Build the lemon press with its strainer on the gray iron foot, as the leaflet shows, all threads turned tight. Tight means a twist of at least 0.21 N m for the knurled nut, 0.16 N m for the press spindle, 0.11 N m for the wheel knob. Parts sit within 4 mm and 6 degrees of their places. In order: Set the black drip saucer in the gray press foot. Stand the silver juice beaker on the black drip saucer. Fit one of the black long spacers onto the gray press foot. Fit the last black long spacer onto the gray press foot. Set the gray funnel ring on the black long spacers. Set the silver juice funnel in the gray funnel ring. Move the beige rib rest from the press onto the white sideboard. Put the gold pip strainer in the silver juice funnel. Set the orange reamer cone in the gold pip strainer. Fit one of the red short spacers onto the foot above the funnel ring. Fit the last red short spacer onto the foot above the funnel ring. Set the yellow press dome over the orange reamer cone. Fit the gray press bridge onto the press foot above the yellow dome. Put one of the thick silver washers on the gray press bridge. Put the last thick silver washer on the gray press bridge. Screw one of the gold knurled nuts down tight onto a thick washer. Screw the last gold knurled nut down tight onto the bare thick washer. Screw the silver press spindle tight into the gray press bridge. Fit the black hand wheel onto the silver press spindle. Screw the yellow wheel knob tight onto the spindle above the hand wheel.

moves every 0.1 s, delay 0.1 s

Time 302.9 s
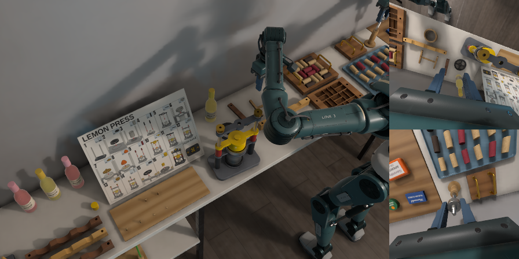C555 R709791613501600499412500452029e744715550 L549753472500600499420500440042e548711398

R484471481
R477474471
R472477465e510485495
R470479463e506485496
R469479462e503487497
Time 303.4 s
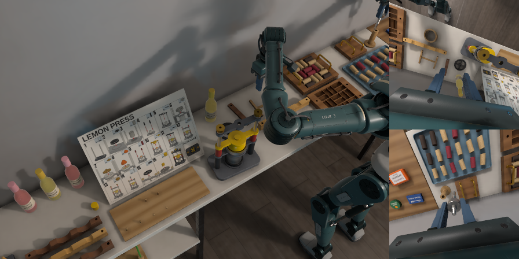C555 R697777598501600500412501452029e750707547 L549753472500600499420500440042e548711398

R469479462e500488498
R469479463
R469478462
R469478462
R469479463
